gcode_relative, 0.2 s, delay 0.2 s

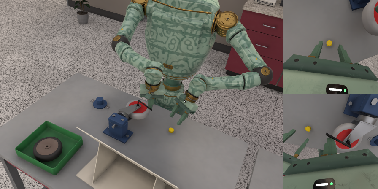R 478 44 141, -2 -1 -100, 42 -91 0, 0. L 437 169 82, 42 -27 -87, -54 -84 1, 50. Base. Camera 1335 371 966, -71 -31 -64, -44 89 6

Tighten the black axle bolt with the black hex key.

T1 G91 G1 X19.9 Y-25.4 Z0.4
